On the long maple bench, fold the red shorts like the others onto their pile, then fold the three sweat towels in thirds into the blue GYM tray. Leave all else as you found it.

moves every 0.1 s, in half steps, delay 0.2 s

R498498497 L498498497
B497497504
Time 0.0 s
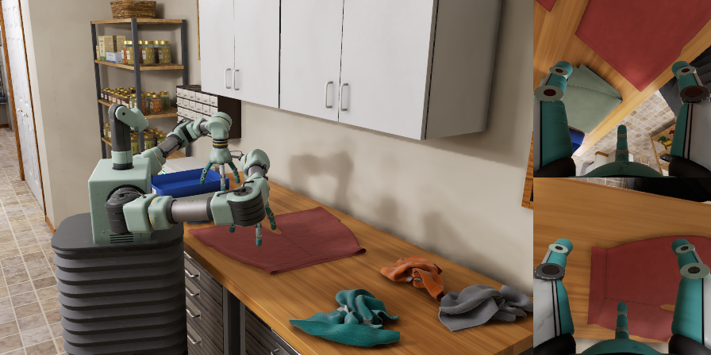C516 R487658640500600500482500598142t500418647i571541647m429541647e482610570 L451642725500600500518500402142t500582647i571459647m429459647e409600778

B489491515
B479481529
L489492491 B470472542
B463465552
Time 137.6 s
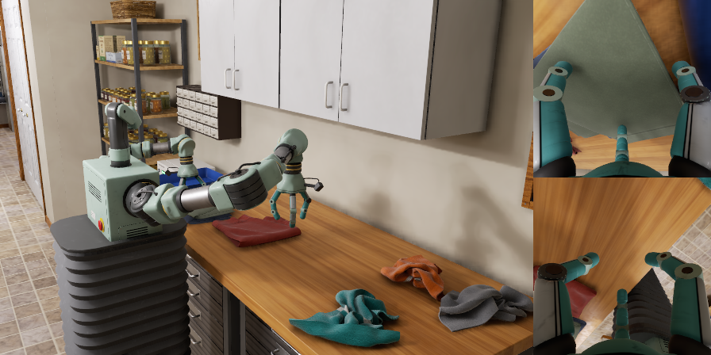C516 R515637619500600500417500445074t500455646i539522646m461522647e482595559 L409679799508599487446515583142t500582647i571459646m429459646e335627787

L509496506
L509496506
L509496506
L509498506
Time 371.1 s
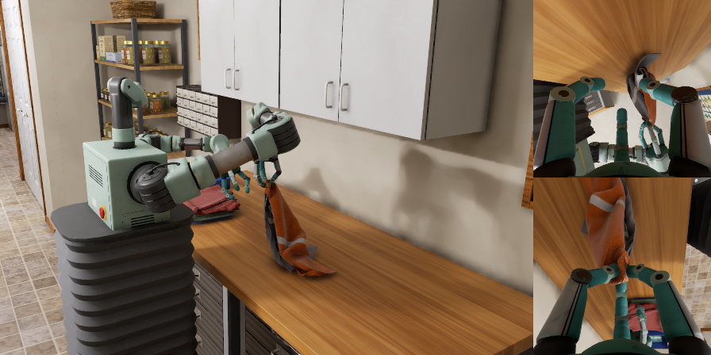C516 R496622668510599505402509519007t500489645i506507645m488506645e505567596 L468650726539567436585500552056t500536647i531482647m468482646e375609754

R500426503504464499500
R497424502505464497500
R497422502505464494500
R496422501506464491500
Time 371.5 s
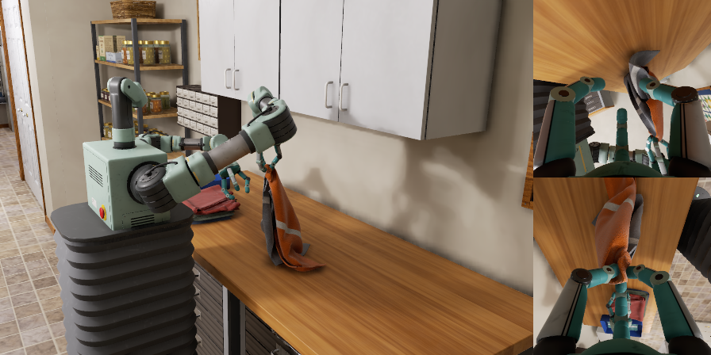C516 R497611669509599509400509499007t500489645i506508645m487505645e502559594 L468650726539567436585500552056t500536647i531482647m468482646e375609754

R496422501506466491500
R494422499504466492500
R496422501504466492500i480483483
R496420501506464491500
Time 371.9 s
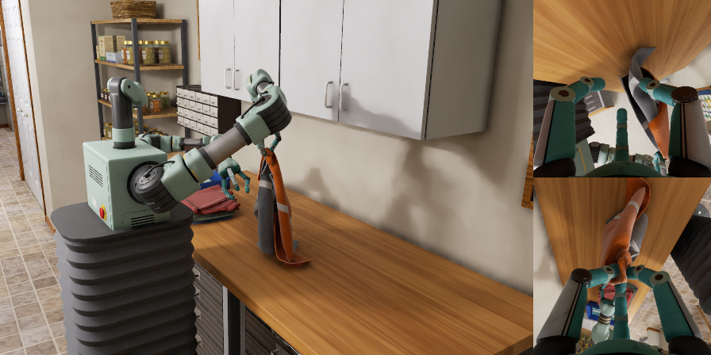C516 R496596670511598515404514476007t500489645i505508644m487505645e498551592 L468650726539567436585500552056t500536647i531482647m468482646e375609754

R496422501506466491500
R494434499504470492500
R495450496503478493500
R498472497
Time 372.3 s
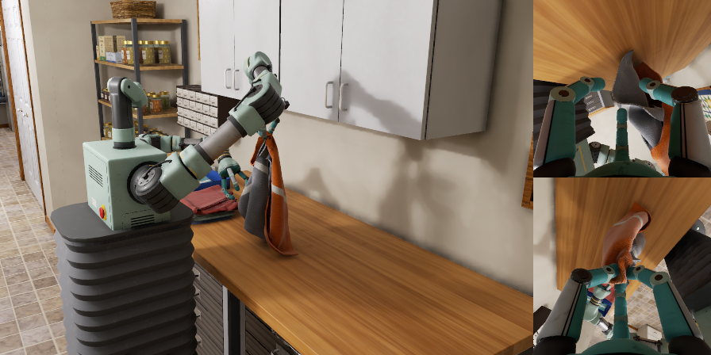C516 R495580671512597521414521454007t500489645i504508644m487504645e493544591 L468650726539567436585500552056t500536647i531482647m468482646e375609754

R499486496
R499496496500498500500
hold
hold
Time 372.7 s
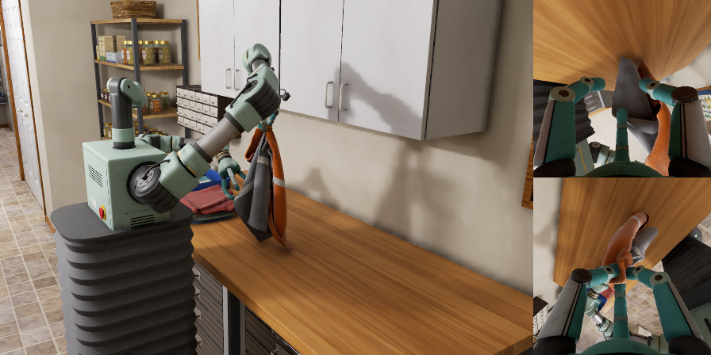C516 R495575672512597523418523448007t500489646i504508644m487504645e490541591 L468650726539567436585500552056t500536647i531482647m468482646e375609754

hold
hold
hold
hold
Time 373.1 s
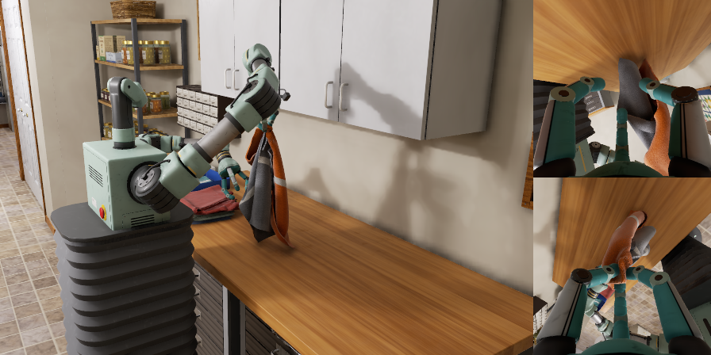C516 R495575672512597523418523447007t500489646i504508644m487504645e490541591 L468650726539567436585500552056t500536647i531482647m468482646e375609754

hold
hold
hold
hold
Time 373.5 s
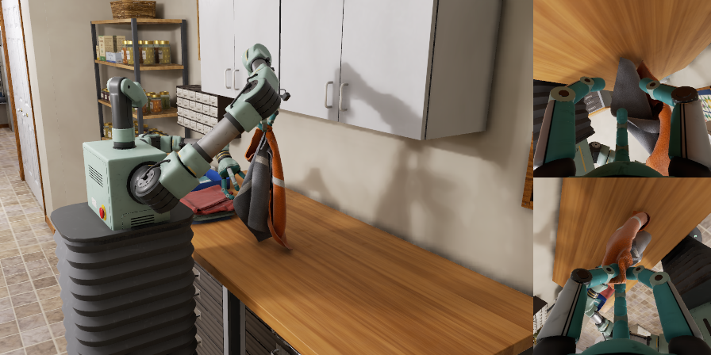C516 R495575672512597523418523447007t500489646i504508644m487504645e490541591 L468650726539567436585500552056t500536647i531482647m468482646e375609754

hold
hold
hold
hold
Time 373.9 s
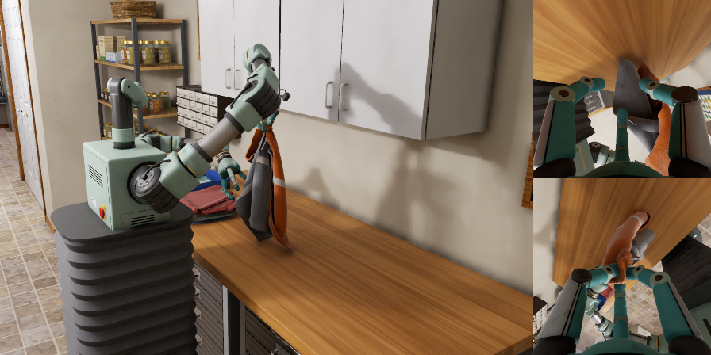C516 R495575672512597523418523447007t500489646i504508644m487504645e490541591 L468650726539567436585500552056t500536647i531482647m468482646e375609754

hold
hold
hold
hold
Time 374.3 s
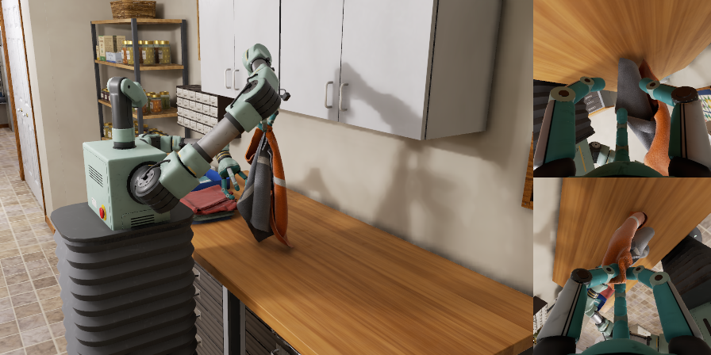C516 R495575672512597523418523447007t500489646i504508644m487504645e490541591 L468650726539567436585500552056t500536647i531482647m468482646e375609754

hold
hold
hold
hold
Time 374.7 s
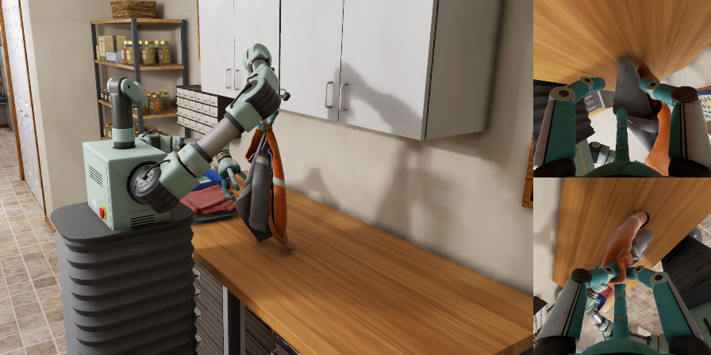C516 R495575672512597523418523447007t500489646i504508644m487504645e490541591 L468650726539567436585500552056t500536647i531482647m468482646e375609754

hold
hold
hold
hold
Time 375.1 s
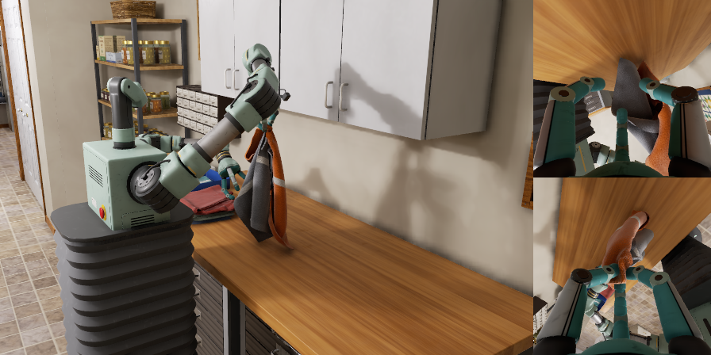C516 R495575672512597523418523447007t500489646i504508644m487504645e490541591 L468650726539567436585500552056t500536647i531482647m468482646e375609754

hold
hold
hold
hold
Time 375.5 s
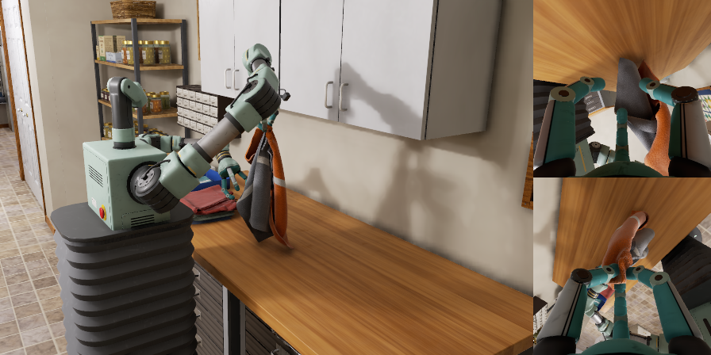C516 R495575672512597523418523447007t500489646i504508644m487504645e490541591 L468650726539567436585500552056t500536647i531482647m468482646e375609754

hold
hold
hold
hold
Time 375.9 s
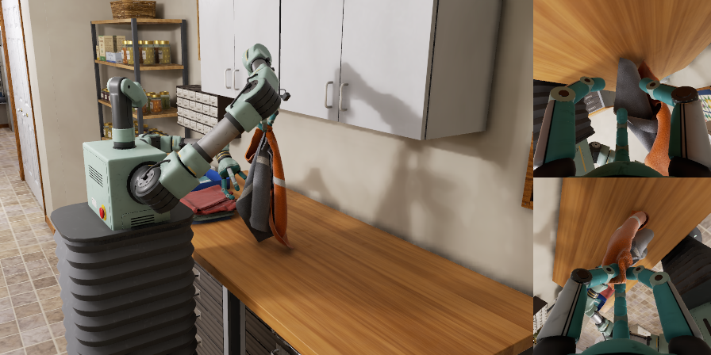C516 R495575672512597523418523447007t500489646i504508644m487504645e490541591 L468650726539567436585500552056t500536647i531482647m468482646e375609754

hold
hold
hold
hold
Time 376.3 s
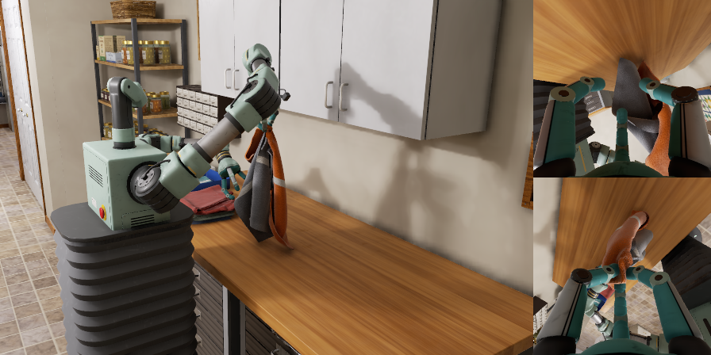C516 R495575672512597523418523447007t500489646i504508644m487504645e490541591 L468650726539567436585500552056t500536647i531482647m468482646e375609754

hold
hold
hold
hold
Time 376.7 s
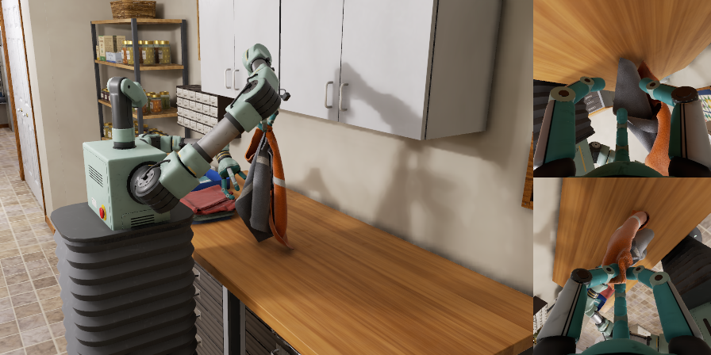C516 R495575672512597523418523447007t500489646i504508644m487504645e490541591 L468650726539567436585500552056t500536647i531482647m468482646e375609754

hold
hold
R498496497
R499490498499494498500
R500484500498486497500
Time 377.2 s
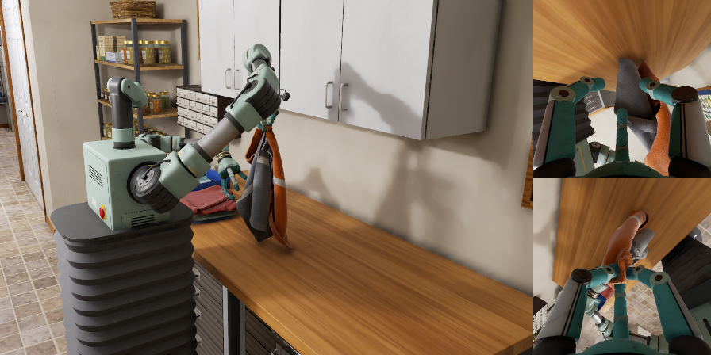C516 R495575672512597523418523447007t500489646i504508644m487504645e490541591 L468650726539567436585500552056t500536647i531482647m468482646e375609754

R500474503498478494500
R499468506496470491500
R500464507495466489500
R500464507493466490500
